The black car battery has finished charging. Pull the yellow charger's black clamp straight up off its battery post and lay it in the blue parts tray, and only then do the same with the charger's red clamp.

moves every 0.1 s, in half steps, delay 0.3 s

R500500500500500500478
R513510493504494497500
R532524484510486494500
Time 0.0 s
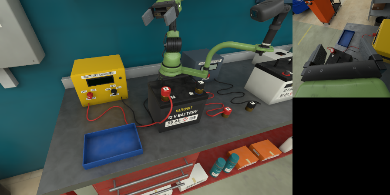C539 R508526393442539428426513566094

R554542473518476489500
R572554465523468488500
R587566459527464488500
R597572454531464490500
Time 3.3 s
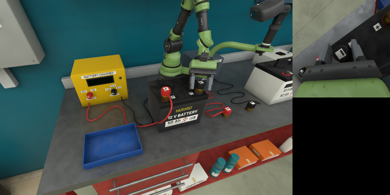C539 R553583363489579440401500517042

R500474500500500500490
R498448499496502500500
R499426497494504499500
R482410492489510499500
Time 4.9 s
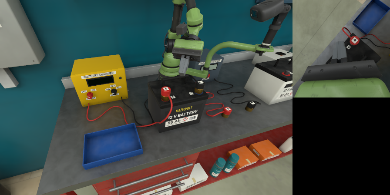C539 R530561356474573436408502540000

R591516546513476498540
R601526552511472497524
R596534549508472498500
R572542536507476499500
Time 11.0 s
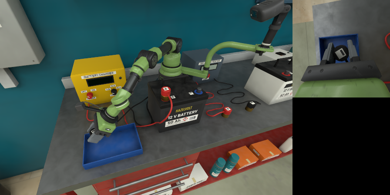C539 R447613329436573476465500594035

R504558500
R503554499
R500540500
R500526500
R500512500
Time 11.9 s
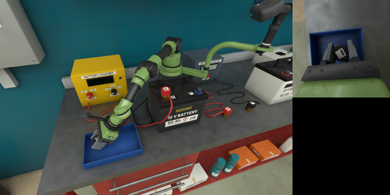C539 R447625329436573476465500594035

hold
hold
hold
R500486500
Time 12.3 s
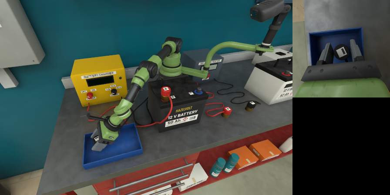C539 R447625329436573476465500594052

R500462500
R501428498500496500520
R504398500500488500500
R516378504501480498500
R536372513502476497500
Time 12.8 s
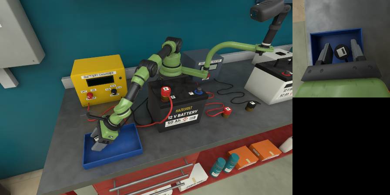C539 R447623329436573476465500594052

R560382524503474495500
R583396533504474493500
R599412540506474494500
R609422543506472494500
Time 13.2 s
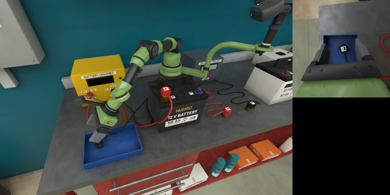C539 R449604330439574470456500590072

R612428545505472496500
R614430546502472497500
R614430546500472500500
R616434547497470501500
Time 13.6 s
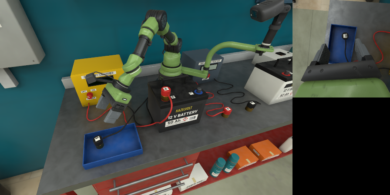C539 R465587336446576463443499582072

R620442547497470501500
R624456549500468500500
R627474551501468498500
R629492552504468497500
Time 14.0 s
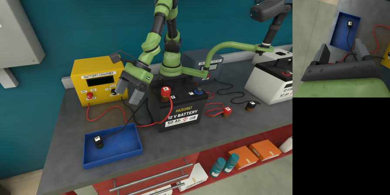C539 R484575344454576455430499571072

R616506547505470496500
R594514537506476494500
R562514524505484496500
R534510512
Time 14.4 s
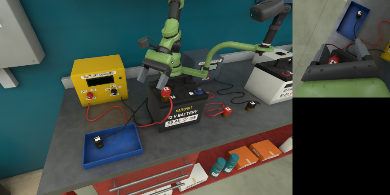C539 R505569352463576447418500557072

hold
hold
hold
R498520492
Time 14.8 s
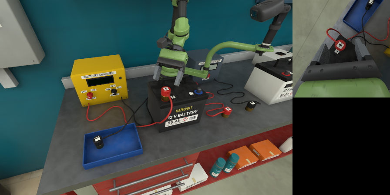C539 R518570357470578445412500548072

R497540485
R496558479
R495562481
R494550485
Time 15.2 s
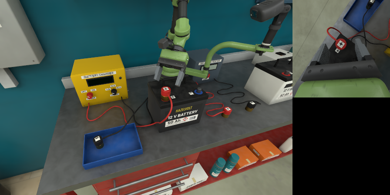C539 R518571357470578445412500548072

R497534489
R498518495
hold
hold
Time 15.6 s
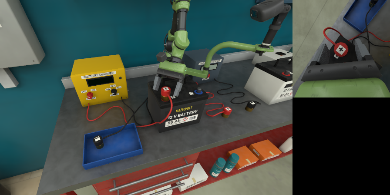C539 R517581354470578446412500548072

R500500500500500500460
R500500500500498500460
R500500500500498500460
R500500500500500500460
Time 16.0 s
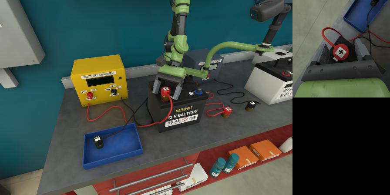C539 R517583353470578445412500548072

R500500500500500500490
R500500500500500500490
R500496500500500500490
R500484500
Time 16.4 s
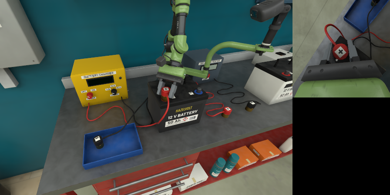C539 R517583353471578445412500547035

R498470499
R498454499
R497442498497502501500
R482428487489508503500
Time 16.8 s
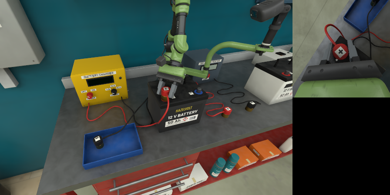C539 R517583354471578445412500547035

R461424476483516506500
R429446458484522507500
R406478447490526506500
R395518441498528503500
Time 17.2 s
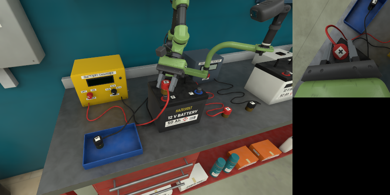C539 R516574353470577444413501548035

R395546441502530501500
R402568445504530500500
R407582450505528498500
R414590454503528499500
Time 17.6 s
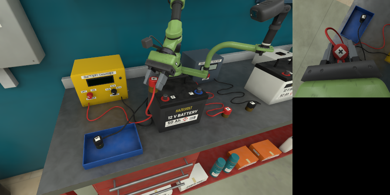C539 R502568345460572444420502560035

R417594456500528500500
R423600457500528500500
R429604463499526502500
R443612470500526500500
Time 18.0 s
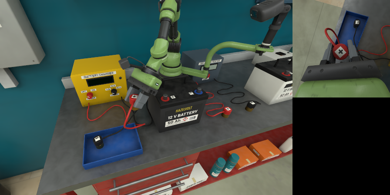C539 R486581336451574454431500573035

R457616478500526500500
R475604488500522500500
R489582496500518500500
R498550499
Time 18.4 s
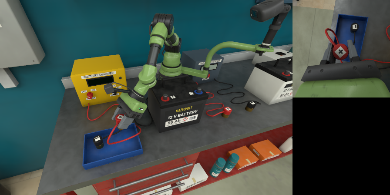C539 R474598330445574462444500583035

hold
hold
R500500500
hold
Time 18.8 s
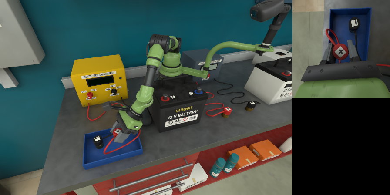C539 R470613328441574469454500589035

R500504500
R500522500
R500544500
R500554500
R500554500
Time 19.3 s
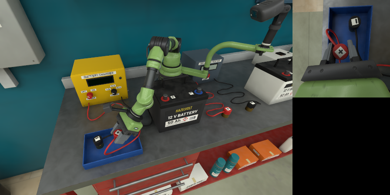C539 R470614328441574469454500589035

R500540500
R500526500
R500514500
hold
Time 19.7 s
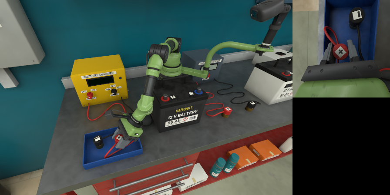C539 R470623328441574469454500589035

R501508503
hold
hold
R500500500500500500500
hold
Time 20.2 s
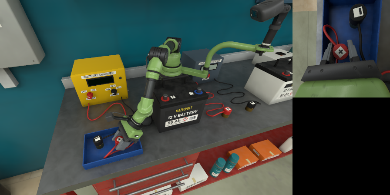C539 R470624328440574469454501589035

hold
hold
R500500500
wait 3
R500500500500500500517
hold
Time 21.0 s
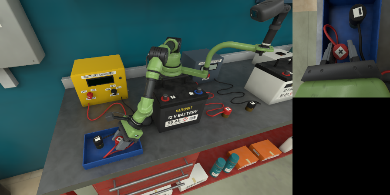C539 R470624328440574469454501589035

hold
hold
hold
R500488500
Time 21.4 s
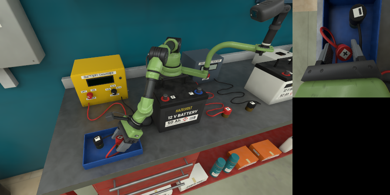C539 R470624328440574468454501589052

R502470501503500499520
R503438502
R503406502
R510384506
R521378512
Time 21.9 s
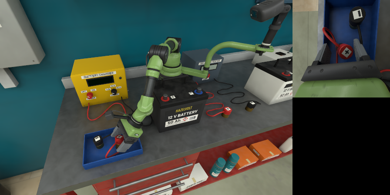C539 R470621328441574469454500589072

R528394516501500498500
R528420516
R521452512
R512476507
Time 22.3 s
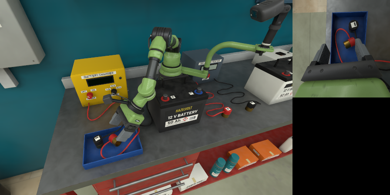C539 R472605329441574469454500589072

hold
hold
hold
hold
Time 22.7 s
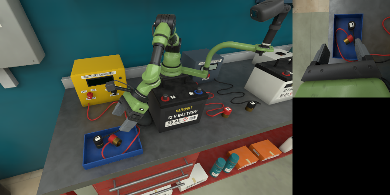C539 R476594331441575469454500589072

hold
hold
hold
hold
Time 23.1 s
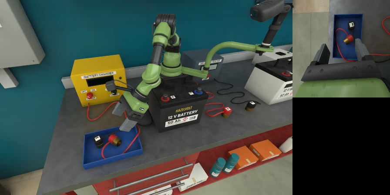C539 R476594331441575470454500589072

hold
hold
hold
hold
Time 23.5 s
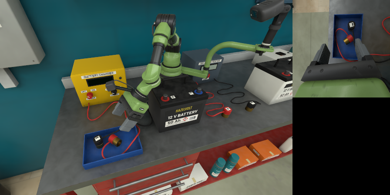C539 R476594331441575470454500589072

done
